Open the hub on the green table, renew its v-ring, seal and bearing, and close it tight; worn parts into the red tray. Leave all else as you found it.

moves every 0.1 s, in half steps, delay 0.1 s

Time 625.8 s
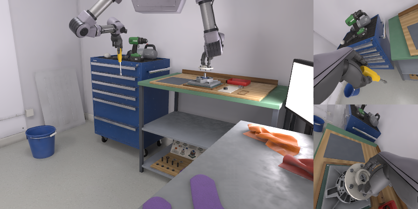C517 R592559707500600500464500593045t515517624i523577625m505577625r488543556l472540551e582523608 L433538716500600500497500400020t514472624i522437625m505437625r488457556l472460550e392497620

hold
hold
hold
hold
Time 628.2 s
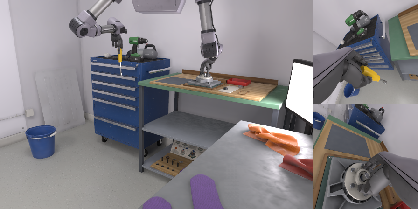C517 R593576706500600500465500594045t515517624i523577625m505577625r488543556l472540551e578524609 L434538716500600500497500400020t515472624i522437625m505438625r488457556l472460550e392497620

R502498502500502500500
R502498504500492500500
R502498504
R498500502
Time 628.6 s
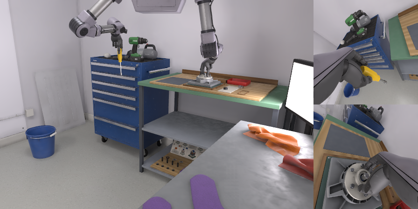C517 R593576707500600500465500594045t515517624i523577625m505577625r488543556l472540551e577524609 L434538716500600500497500400020t515472624i522437625m505438625r488457556l472460550e392497620

R496500500
R496500498
R500500496 Lt505462483
R502500496
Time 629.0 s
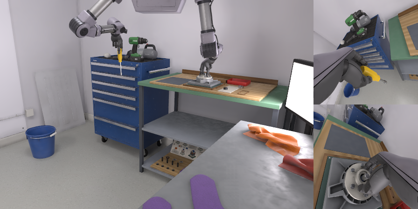C517 R592576706500600500465500594045t515517624i523577625m505577625r488543556l472540551e577524609 L434538716500600500497500400020t515472624i522437625m505438625r488457556l472460550e392497620

R504498498
R504498500
R504500502
R502500504
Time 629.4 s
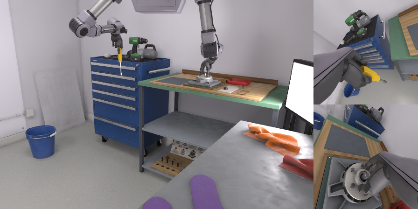C517 R593576706500600500465500594045t515517624i523577625m505577625r488543556l472540551e578524608 L434538716500600500497500400020t515472624i522437625m505437625r488457556l472460550e392497620

hold
R498498500t503541485
hold
hold
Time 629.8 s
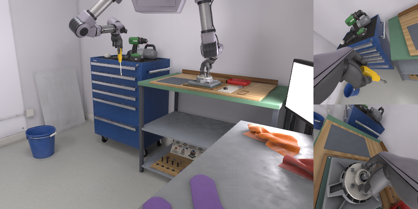C517 R593576706500600500465500594045t514517624i523577625m505577625r488543556l472540551e578524609 L434538716500600500497500400020t514472624i522437625m505437625r488457556l472460550e392497620

hold
hold
R502500500
R502502500
hold
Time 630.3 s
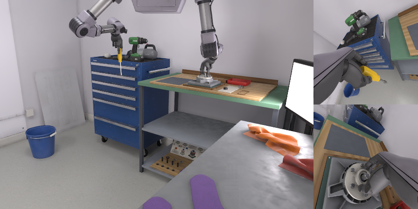C517 R593576706500600500465500594045t514517624i523577625m505577625r488543556l472540551e577524609 L434538716500600500497500400020t514472624i522437625m505437625r488457556l472460550e392497620

hold
hold
R500502500t502522495i499489498m500489497
Rt500501500i500499500m500499500
Rt500499500i500501500m500501500
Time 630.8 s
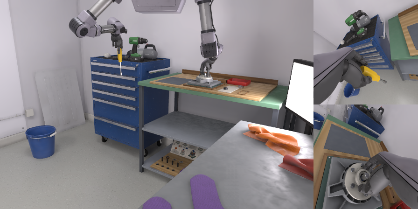C517 R593577706500600500465500594045t514517624i523577625m505577625r488543556l472540551e577524609 L434538716500600500497500400020t514472624i522437625m505437625r488457556l472460550e392497620

hold
Ri500501500m500501500
Rt500500499i500501500m500501500
Rt500496500i500505500m500505500
Rt501492500i501507500m500509500r500498504l500499504
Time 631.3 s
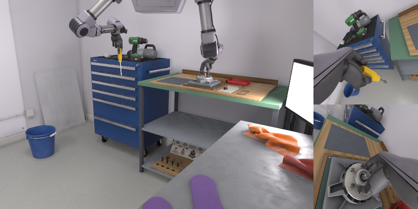C517 R593577706500600500464500593050t514514624i523580625m505579625r488543556l472540551e577524609 L434538716500600500497500400020t514472624i522437625m505437625r488457556l472460550e392497620

Ri501507500m500510500r500497506
Rm500508500r500497507l500499504
R500492502t501500500i500499500m500501500r500499506l500498506
R500478500t500506500m500498500
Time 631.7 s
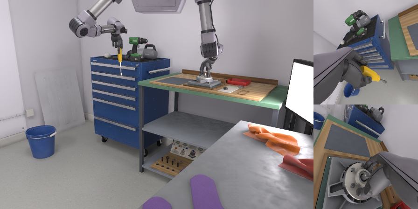C517 R593577706500600500464500593065t515507624i524587625m505588625r489540563l473539555e577524609 L434538716500600500497500400020t514472624i522437625m505437625r488457556l472460550e392497620

R502466500t501519499i499492500m500491499r500501500l500500501
R502464500t502531495i499486499m500485498r500500497l500500498
R508470506t500496501i500499500m500498501r500500501l500500501
R519480517t499485501l500500502
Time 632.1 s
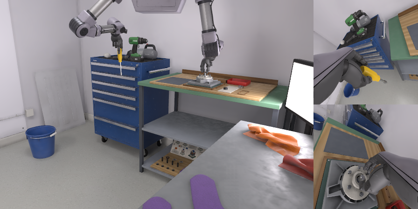C517 R593570707500600500465500594031t517530622i523576625m505577624r489540563l473538558e579523608 L434538716500600500497500400020t514472624i522437625m505437625r488457556l472460550e392497620

R533488526m500506501
R538492528t499493500
R538494528
R538496530
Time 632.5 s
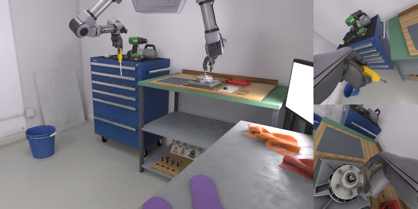C517 R600568712500600500464500593056t515511624i524582625m505583625r489540566l473538560e585522612 L434538716500600500497500400020t514472624i522437625m505437625r488457556l472460550e392497620

R538496530
R538496528
R529496522
R515498511
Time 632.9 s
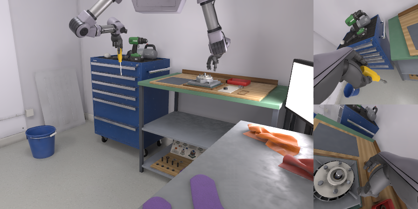C517 R608567718500600500464500593057t515511624i524582625m505583625r489540566l473538560e591520619 L434538716500600500497500400020t514472624i522437625m505437625r488457556l472460550e392497620

hold
hold
hold
hold
R476502469t500505500i500497500m500497500
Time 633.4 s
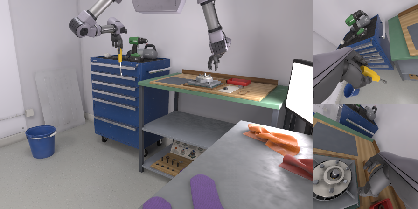C517 R609567718500600500464500593057t515511624i524582625m505583625r489540566l473538560e593520621 L434538716500600500497500400020t514472624i522437625m505437625r488457556l472460550e392497620

R455504443t500508500i499493500m500493500
R463512452498498500500t500511500i499490500m500490500
R487516481t500502500i500499500m500496500
R500510500t501510498i500495499m500496499r500500499l500500499
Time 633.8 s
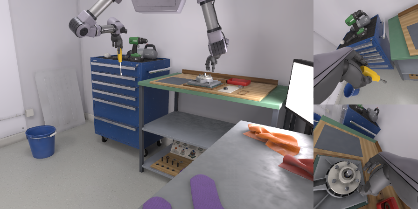C517 R602568710500600500464500593043t515518624i523576626m505576625r489540566l473538560e589521612 L433538715500600500497500400020t514472624i522437625m505437625r488457556l472460550e392497620

R500504500500500500500t500499500i500498500m500499500r500500501l500499500
Rt500502500i500495500m500496500r500500501
Rt500508499i500496499m500496499r500500499l500500499
Rt502525493i499489497m500489496r500500497l500500498
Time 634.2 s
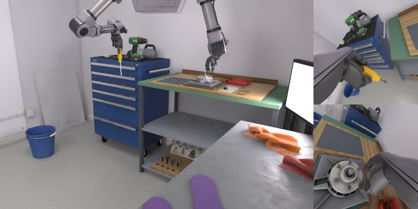C517 R602569710500600500464500593036t515521624i523572625m505572625r489540566l473537560e589521612 L434538716500600500497500400020t514472624i522437625m505437625r488457556l472460550e392497620

Rt500499500i500500501m500499500r500500499l500501500
R500502500t500502500i500498500m500498500
R500508500t499487503i500505501m500505502r500500502l500500501
R500516500
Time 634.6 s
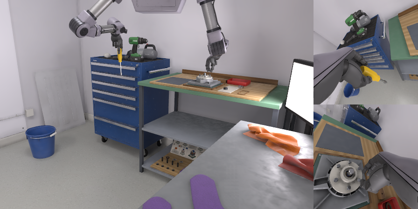C517 R603569710500600500464500593021t515531623i522567625m505567624r489540565l473538559e589521612 L434538716500600500497500400020t514472624i522437625m505437625r488457556l472460550e392497620

R500518500
R500518500m500501501
R500518500
R500518500
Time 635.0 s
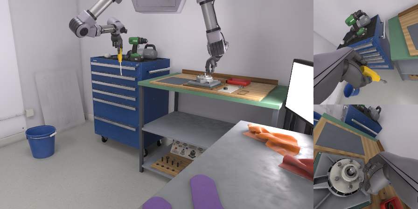C517 R603573710500600500464500593031t515524624i523570625m505570625r489540566l473537559e588521612 L434538716500600500497500400020t514472624i522437625m505437625r488457556l472460550e392497620

R500512500
Lt507462483
hold
hold
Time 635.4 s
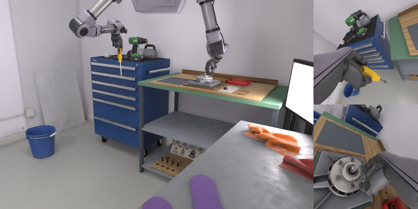C517 R603575710500600500464500593031t515524624i523570625m505570625r489540566l473537559e587522613 L434538716500600500497500400020t515472624i522437625m505437625r488457556l472460550e392497620

Rt500503501i500498501m500496500
Rt500504501i500496501m500495500
Rt500505500i500495500m500495500
Rt500506500i499493500m500495500
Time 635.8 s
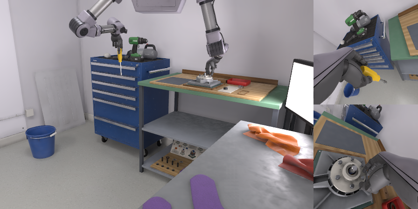C517 R603575710500600500464500593027t515526625i522568626m505567625r489540566l473537559e587522613 L434538716500600500497500400020t515472624i522437625m505438625r488457556l472460550e392497620

Rt500505500i499493500m500495500
Rt500504500i499494500m500495500
Rt500505500i499493500m500494500
Rt500505500i499493500m500494500
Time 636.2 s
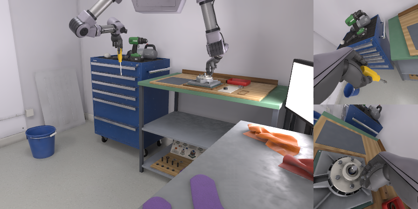C517 R603575710500600500464500593014t515532625i522560626m505561626r489540566l473537559e587522613 L434538716500600500497500400020t515472624i522437625m505438625r488457556l472460550e392497620

Rt500505500i499493500m500494500
Rt500500499i500498499m500494500
Rt501505499i500494498m500499499
Rt501510497i499493497m500499498r500500498l500500499
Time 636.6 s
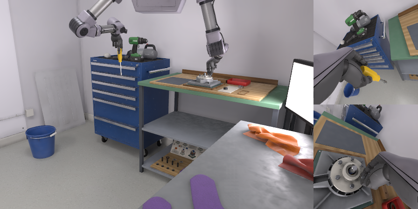C517 R603575710500600500464500593006t514534625i521556627m505553626r489540566l473537559e587522613 L434538716500600500497500400020t515472624i522437625m505438625r488457556l472460550e392497620

Rt502513497i499493498m500499498r500500497l500500497
Rt502511497i499493498m500498499r500500497
Rt502507498i499493498r500500497l500500497
Ri499492497m500499500r500500497l500500498
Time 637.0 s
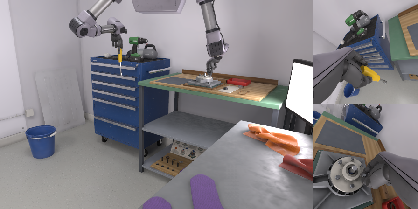C517 R603575710500600500464500593000t515540624i521554626m505552624r489540563l473537557e587522613 L434538716500600500497500400020t515472624i522437625m505438625r488457556l472460550e392497620

Rt501506498r500500497l500500498
Rr500500497l500501498
Lt505462483
Rr500501497l500501498
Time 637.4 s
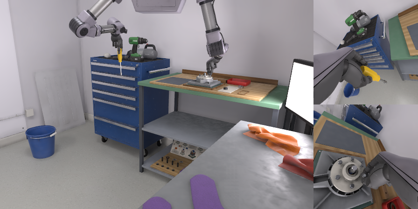C517 R603575710500600500464500593000t514539624i521553626m505551624r489540560l473538554e587522613 L434538716500600500497500400020t515472624i522437625m505438625r488457556l472460550e392497620

R500498500
R500498502
R502498502r500501499l500501499
R502500504
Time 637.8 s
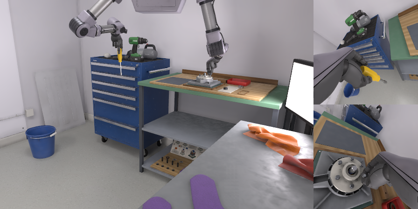C517 R603575710500600500464500593000t514539624i521553626m505551624r488541557l473539552e587522613 L434538716500600500497500400020t515472624i522437625m505438625r488457556l472460550e392497620

R498500502
hold
R496500498
R498500496
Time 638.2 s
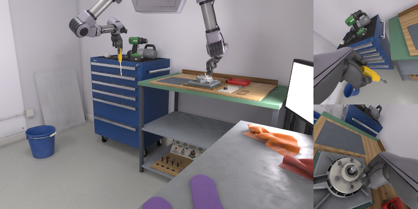C517 R602575711500600500464500593000t514539624i521553626m505551624r488542556l472540552e587522613 L434538716500600500497500400020t515472624i522437625m505438625r488457556l472460550e392497620

R498500496
R502500496
R504500498
R504500500
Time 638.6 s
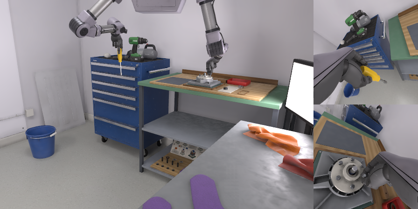C517 R602575710500600500464500593000t514539624i521553626m505551624r488542556l472540552e587522612 L434538716500600500497500400020t515472624i522437625m505438625r488457556l472460550e392497620

R504500502
R502500504
R500500504
hold
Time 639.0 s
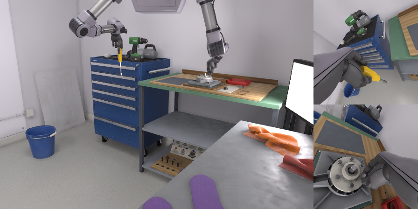C517 R603575710500600500464500593000t514539624i521553626m505551624r488542556l472540552e587522613 L434538716500600500497500400020t515472624i522437625m505438625r488457556l472460550e392497620

R498500500
R498500498
R498502498
hold
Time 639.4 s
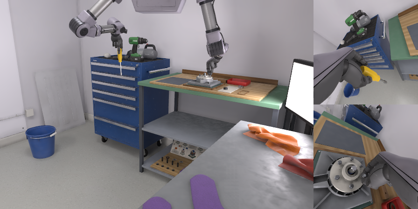C517 R603575710500600500464500593000t514539624i521553626m505551624r488542556l472540552e587522613 L434538716500600500497500400020t515472624i522437625m505438625r488457556l472460550e392497620

R500504500
R500504500
hold
hold
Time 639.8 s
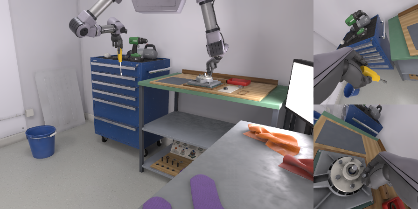C517 R603576710500600500464500593000t514539624i521553626m505551624r488542556l472540552e587522613 L434538716500600500497500400020t515472624i522437625m505438625r488457556l472460550e392497620

Rt502505499i500495498r500501500l500501499
Rt501502500i500498500l500500499
Rt500499500i500501500r500499500l500499500
Rm500501500r500499500l500499501
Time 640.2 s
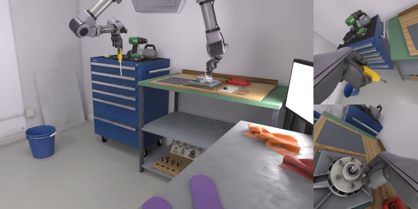C517 R603576710500600500464500593000t514538624i521554626m505551624r488543556l472540551e587522613 L434538716500600500497500400020t515472624i522437625m505438625r488457556l472460550e392497620

Ri500500499m500502500
Rt500499500i500501500
Rt500497500i500503500m500504500
Rt500493500i501508500m500508501r500499503l500500502
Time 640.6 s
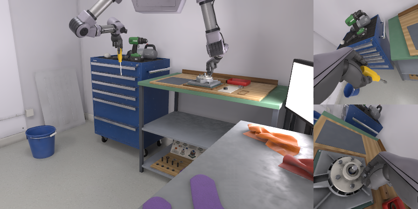C517 R603576710500600500464500593002t514537624i521555626m505552624r488542556l472539552e587522613 L434538716500600500497500400020t515472624i522437625m505438625r488457556l472460550e392497620

Rt501490500i501511499m500512501r500499505l500499505
Rt501489500i501511499m500512501r500499507l500498505
Rt501493500i501507500m500509501r500499506l500499504
Rt500497500l500500503
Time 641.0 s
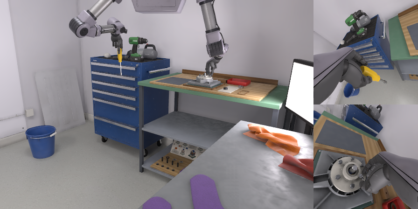C517 R603576710500600500464500593025t515526624i522567625m505566625r489540562l473538557e587522613 L434538716500600500497500400020t515472624i522437625m505438625r488457556l472460550e392497620

Rr500500502l500500502
hold
Rr500500501
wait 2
R500488500
R500476500
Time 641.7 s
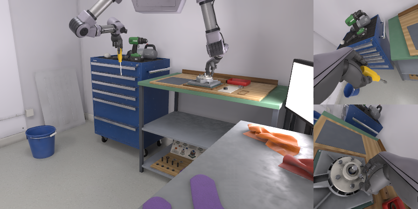C517 R603576710500600500464500593029t515524624i522569625m505569625r489540566l473538559e587522613 L434538716500600500497500400020t515472624i522437625m505438625r488457556l472460550e392497620

R504472504
R506474508
R513478521
R522484529
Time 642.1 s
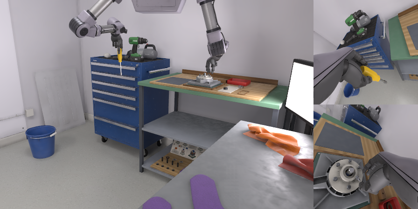C517 R603570711500600500464500593029t515524624i522569625m505569625r489540566l473538559e589521613 L434538716500600500497500400020t515472624i522437625m505438625r488457556l472460550e392497620

R526484536
R524486533
R515492521
hold
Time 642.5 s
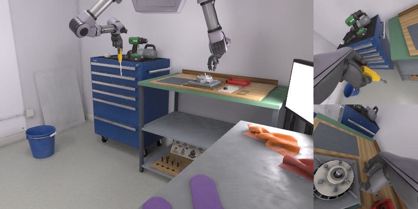C517 R608567718500600500464500593029t515524624i522569625m505569625r489540566l473538559e592520620 L434538716500600500497500400020t515472624i522437625m505438625r488457556l472460550e392497620

hold
hold
hold
hold
Rt500496501i500505501m500496498
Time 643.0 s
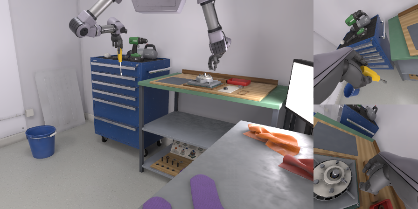C517 R609567719500600500464500593029t515524624i522569625m505569625r489540566l473538559e593520621 L434538716500600500497500400020t515472624i522437625m505438625r488457556l472460550e392497620

Rt500485502i502517502m500483486
Rt500473501i503528501m500476469
Rt500470498i502528498m500481461
Rt501479497i502518497m500494470
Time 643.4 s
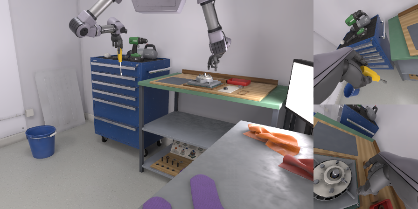C517 R609567719500600500464500593051t515504626i525593628m505547601r489540566l473538559e592520621 L434538716500600500497500400020t515472624i522437625m505438625r488457556l472460550e392497620

Rm500499485
Rt500496499m500499494
Rm500500495
R498500498t500501500i500498500m500500496
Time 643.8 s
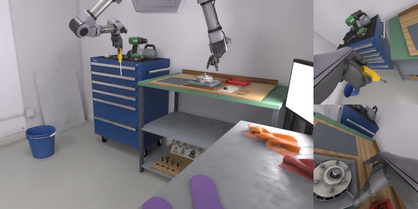C517 R609567718500600500464500593071t515488623i526605625m505543578r489540566l473538559e592520621 L434538716500600500497500400020t515472624i522437625m505438625r488457556l472460550e392497620

R492500492504498494500t500505501i500495501
R485500485509496488500t500508501i499493500
R479500479511496487500t500510501i500493500
R481500481511496487500t500510500i500493499
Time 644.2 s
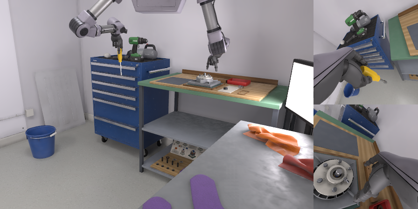C517 R607567716505600504462498593060t515495624i525596627m505543574r489540566l473538559e590521618 L434538716500600500497500400020t515472624i522437625m505438625r488457556l472460550e392497620

R481500481511496485500t499510500i499493499
R481500481511494485500t499510500i499492500
R481502479511494487500t500511500i499491500
R483502479511496487500t500511500i499490500
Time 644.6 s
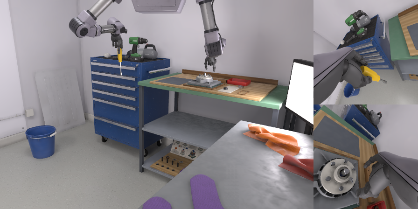C517 R603567713516598512458495591042t515508624i524586626m505543574r489540566l473538559e584522610 L434538716500600500497500400020t515472624i522437625m505438625r488457556l472460550e392497620

R481500479511496485500t500510500i499489500
R479500481511496485500t500508500i499489500
R481502481511496487500t500507500i499489500
R485502481511496487500t500508500i499494500
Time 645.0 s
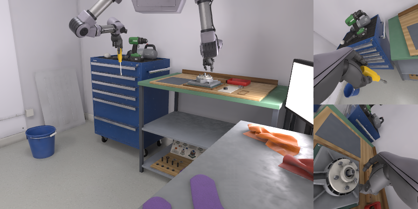C517 R599567709526594521455493589023t515520624i523572626m505543574r489540566l473538559e576523603 L434538716500600500497500400020t515472624i522437625m505438625r488457556l472460550e392497620

R489504485509496490500t500508500i499494500
R494506494t501508498i499489497m500500499r500500499
R498506500t500499500i500498500m500501500r500500501
R500506500t500499500i500501500m500501500
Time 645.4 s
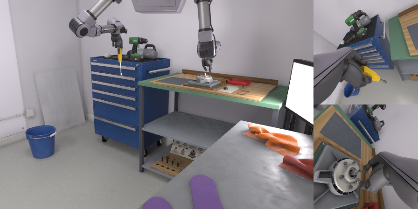C517 R598567706530592526453491588008t515529624i522561624m505543574r489540565l473538559e571523598 L434538716500600500497500400020t515472624i522437625m505438625r488457556l472460550e392497620

R500506500t501511497i499491497m500500499r500500499l500500499
R500504500500500498500t500500501i500501500m500499500r500500499l500500501
R500502500t499498501l500500501
Rt499495501m500500501r500500501
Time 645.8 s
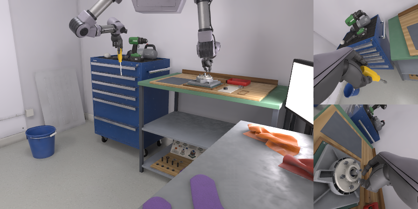C517 R598568706531592526453491588005t515531624i522560624m505543574r489540565l473537559e570523598 L434538716500600500497500400020t515472624i522437625m505438625r488457556l472460550e392497620

Rt500499500
hold
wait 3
R502506504504512504500
R504512506510524509500
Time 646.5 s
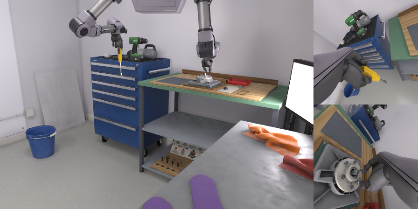C517 R598569706531591526454491588010t515529624i522564625m505544574r489540566l473538560e570523598 L434538716500600500497500400020t515472624i522437625m505438625r488457556l472460550e392497620

R504516504512526509500
R506514504510524509500
R506512504506516504500
R504508504
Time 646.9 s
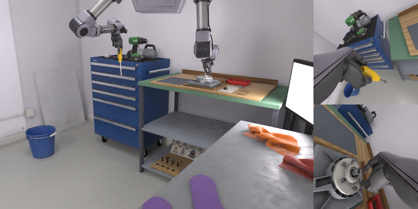C517 R599572707529592527471482594010t515529624i522564625m505544574r489540566l473538560e566523597 L434538716500600500497500400020t515472624i522437625m505438625r488457556l472460550e392497620

R502508502500502500500
R502508502
R502508502
R502508502
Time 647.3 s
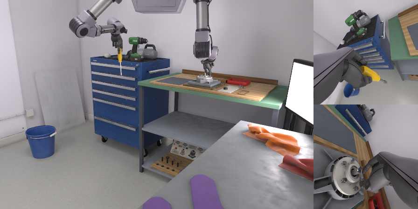C517 R599573708530592527473482594010t515529624i522564625m505544574r489540566l473538560e566523598 L434538716500600500497500400020t515472624i522437625m505438625r488457556l472460550e392497620

hold
hold
R500500500
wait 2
Rt500504500i500498500
Rt500505500i500496500
Rt500505500
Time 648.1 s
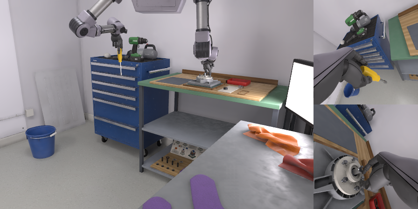C517 R600574708530592526473482594008t515531624i522563625m505544574r489540566l473538560e566523598 L434538716500600500497500400020t515472624i522437625m505438625r488457556l472460550e392497620

Rt500504500i500496500
Rt500504500i500496500
Rt500504500i500496500
Rt500504500
